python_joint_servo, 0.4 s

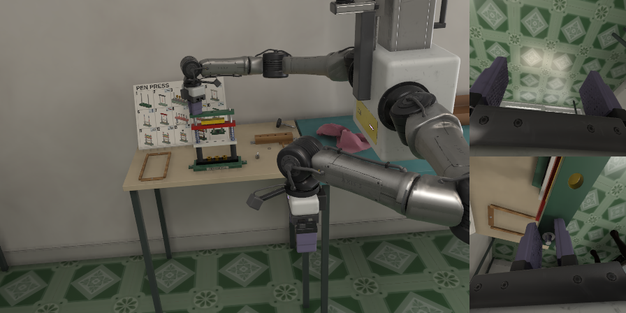R joints 77 51 -68 65 -103 96 -19, 621 -469 1010, 1 0 -100, -51 86 0, 20. L joints 66 90 -62 130 92 -93 41, 341 419 1049, 0 0 -100, 0 -100 0, 94. Torso joints 344. Base. Camera 457 1200 1628, 1 -89 -45, -100 2 -8
right.servo_j([1.336, 0.884, -1.188, 1.130, -1.789, 1.675, -0.334])
right.gripper.move(0.020)
left.servo_j([1.149, 1.562, -1.079, 2.275, 1.613, -1.626, 0.714])
left.gripper.move(0.094)
torso.move(0.344)
base.move(0.000, 0.000, 0.000)

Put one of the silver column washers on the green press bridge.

right.servo_j([1.349, 0.895, -1.185, 1.147, -1.782, 1.695, -0.345])
right.gripper.move(0.025)
left.servo_j([1.149, 1.562, -1.079, 2.276, 1.613, -1.626, 0.715])
base.move(0.000, 0.000, 0.001)
